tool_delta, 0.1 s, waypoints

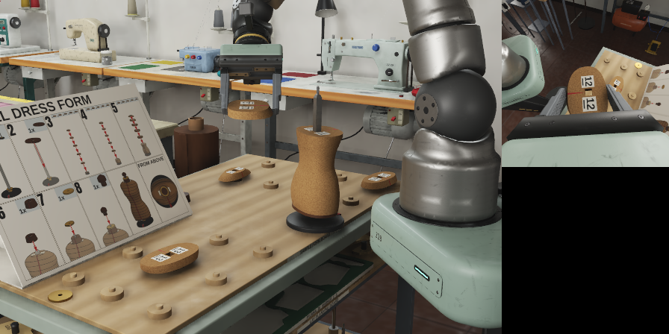R -2 219 1153, -3 71 -71, -100 0 3, 77. Base. Camera 492, 0 27 96, 100 1 0

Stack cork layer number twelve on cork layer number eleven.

R469404384526500474492 B500500500
